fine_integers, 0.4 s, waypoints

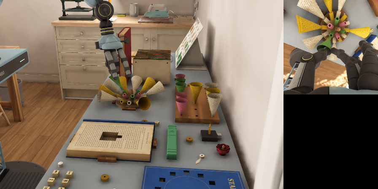R 648 38 957, 15 -20 -97, 46 -85 25, 0, tips 0 -11 176, 30 96 176, 0 9 178, -30 94 176. Base. Camera 831 -1224 1379, -4 92 -38, 100 4 0
64825,3774,95748,28139,7195,1439,0,0,-1113,17560,3034,9553,17589,0,947,17771,-3034,9440,17648,0,0,0

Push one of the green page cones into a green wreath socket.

64801,3575,95158,27995,7249,1849,37,0,-540,17319,3034,9547,17590,0,-31,17351,-3034,9444,17575,-13,0,5
